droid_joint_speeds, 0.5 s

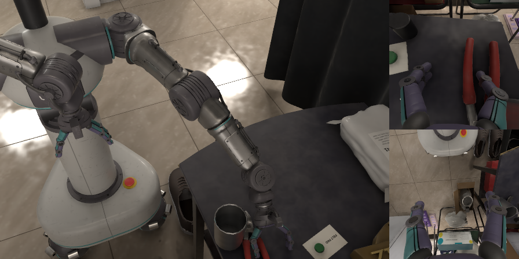R joints 147 -3 53 95 -27 -65 -29, 275 26 748, 0 0 -100, 0 100 0, 83, tips 0 -50 96, 8 49 97, -8 49 97. L joints 87 20 -9 39 80 -25 -3, 525 344 514, 69 -6 -72, -12 -99 -4, 64, tips 0 38 96, 8 -37 97, -8 -37 97. Torso joints 17. Camera 767 62 1297, -61 24 -75, 38 93 -1

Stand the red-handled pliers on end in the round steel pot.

[0.00, 0.00, 0.00, 0.00, 0.00, 0.00, 0.00, 0.00, 0.000, 0.000, 0.000, 0.000, 0.000, 0.000, 0.000, 0.000, 0.000, -0.01, 0.00, 0.00, -0.02, 0.00, 0.00, 0.01, 0.50, 0.000, -0.026, 0.000, 0.000, 0.022, 0.000, 0.000, 0.024, 0.000, 0.000]
